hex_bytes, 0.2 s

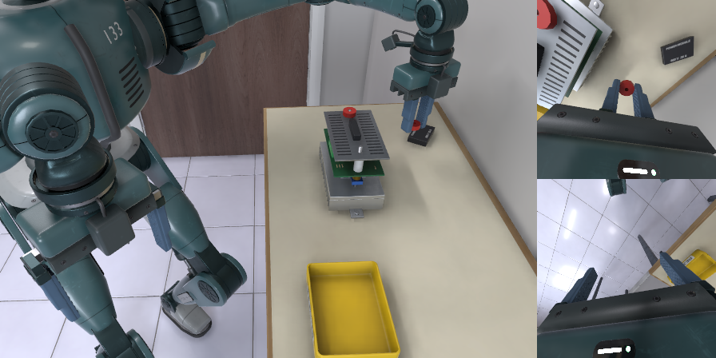R -178 378 279, 0 100 0, 67 0 74, 110. L 265 454 668, 0 100 0, 90 1 43, 23. Base. Camera 1325, -2 66 75, 100 3 0

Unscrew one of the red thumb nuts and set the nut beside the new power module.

80080080080080080000083F8EEA5C7E37F3BB0D72800800800
